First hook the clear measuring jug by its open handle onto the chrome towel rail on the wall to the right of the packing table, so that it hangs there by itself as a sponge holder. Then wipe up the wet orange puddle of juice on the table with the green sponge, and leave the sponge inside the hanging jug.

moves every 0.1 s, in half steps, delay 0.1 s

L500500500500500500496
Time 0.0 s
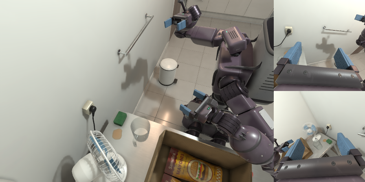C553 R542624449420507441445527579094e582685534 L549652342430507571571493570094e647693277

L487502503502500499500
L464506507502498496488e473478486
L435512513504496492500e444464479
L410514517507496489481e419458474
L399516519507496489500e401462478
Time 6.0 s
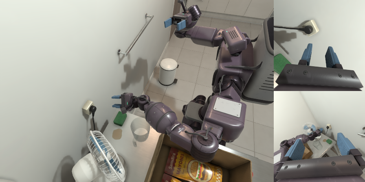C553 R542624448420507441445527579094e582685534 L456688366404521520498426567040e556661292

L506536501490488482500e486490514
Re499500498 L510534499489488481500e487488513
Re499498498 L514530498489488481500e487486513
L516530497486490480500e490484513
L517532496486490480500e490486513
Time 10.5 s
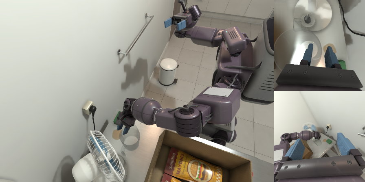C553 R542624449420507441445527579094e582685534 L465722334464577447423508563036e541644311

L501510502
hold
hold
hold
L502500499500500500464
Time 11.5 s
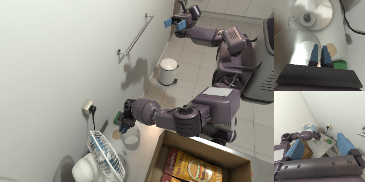C553 R542624449420507441445527579094e582685534 L465724334464577447423508563010e541645311

R504500507 L498490501
R511502517 L501474504500502500500
R521504532 L503454510500504500500
R531504547 L507436518500508500500e518478490
R533506556 L511430532500512500500e518474493
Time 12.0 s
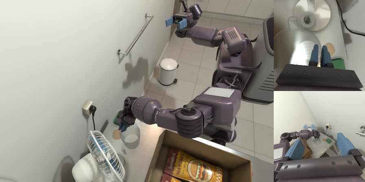C553 R545625454420507441445527579094e584686537 L466717336463577448424507565010e542644310

R533506556 L517434551499516498500
R533506556 L521444569497520500500
R533508556 L525450583500524500500
R533508556 L529452591500526500500
R535506554 L530454592500528500500
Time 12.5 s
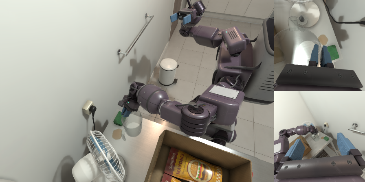C553 R554627469420507441445527579094e596691548 L471701353454577456438508578010e545638310

R533506556 L528456593500528500500e491474526
R532506554 L528454593500528500500e488470533
R533506556 L530452595500526500500
R533506556 L531454594499526498500
R530506548 L530454595499528498500
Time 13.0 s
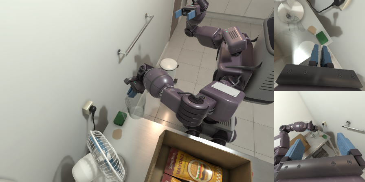C553 R564628484420507441445527579094e610697556 L480688379444576469460507591010e543631316

R522504536 L530454595500528500500
R514502523 L528454593500528500500e488468549
L530454592500528500500e491466549
R500500503 L530454595500528500500e490472547
R500500500 L531454594500528500500e491472552
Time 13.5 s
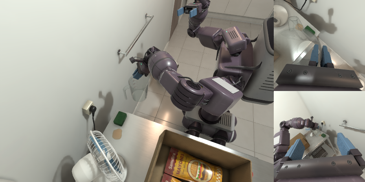C553 R568629491420508441445527579094e617701559 L488675405437576485485508599010e539624328

L531454594500526500500e492472553
L531452594500526500500e495470556
L530454595500528500500
L530456595500528500500
L527460592500526500500
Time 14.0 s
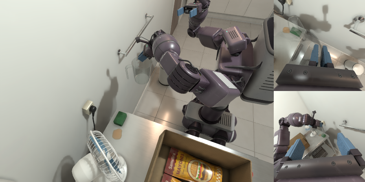C553 R568629491420508441445527579094e618701559 L497663431436577501511508599010e537616343

L523464593500526500500e497482559
L521468594500526500500e498484564
L518472594501526502500e497490562
L513476593501526502500e496496564
L507482590500524500500e494502565
